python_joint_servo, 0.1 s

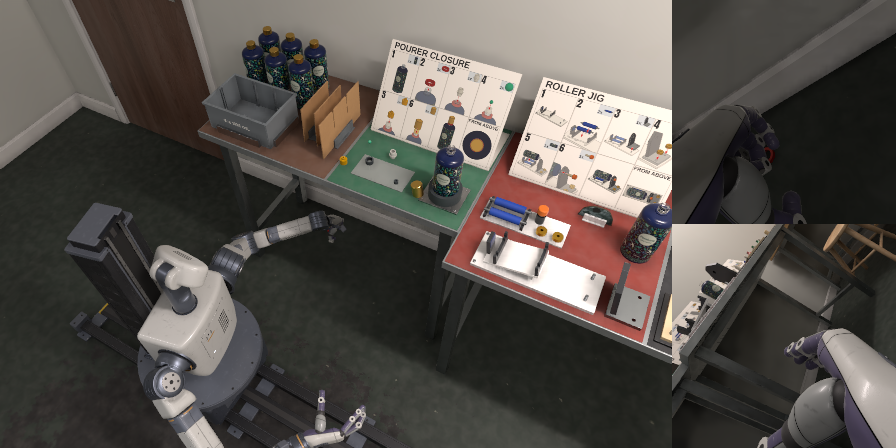R joints 45 27 -3 103 -101 57 -106, 614 -157 593, 8 99 13, 100 -7 -5, 96, tips 15 -12 123, 21 106 124, 4 106 125, -13 107 122, -28 104 102. L joints -24 43 45 100 21 -84 57, 303 699 159, 5 -4 -100, -13 -99 4, 30, tips 16 -16 107, 16 -78 108, 6 -43 74, -10 -40 66, -21 -39 60. Torso joints 10. Base. Camera 841 -631 2012, -24 58 -78, 95 30 -6
right.servo_j([0.781, 0.478, -0.058, 1.800, -1.758, 0.993, -1.844])
right.gripper.move(0.096)
right.move_thumb(0.015, -0.012, 0.123)
right.move_index(0.021, 0.106, 0.124)
right.move_middle(0.004, 0.106, 0.125)
right.move_ring(-0.013, 0.107, 0.122)
right.move_little(-0.028, 0.104, 0.102)
left.servo_j([-0.415, 0.744, 0.781, 1.747, 0.362, -1.463, 1.001])
left.gripper.move(0.030)
left.move_thumb(0.016, -0.016, 0.107)
left.move_index(0.016, -0.078, 0.108)
left.move_middle(0.006, -0.043, 0.074)
left.move_ring(-0.010, -0.040, 0.066)
left.move_little(-0.021, -0.039, 0.060)
torso.move(0.010)
base.move(0.000, 0.000, 0.000)

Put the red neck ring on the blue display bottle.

right.servo_j([0.780, 0.478, -0.058, 1.800, -1.758, 0.993, -1.845])
left.servo_j([-0.422, 0.772, 0.783, 1.589, 0.327, -1.376, 0.987])
left.move_thumb(0.015, -0.016, 0.107)
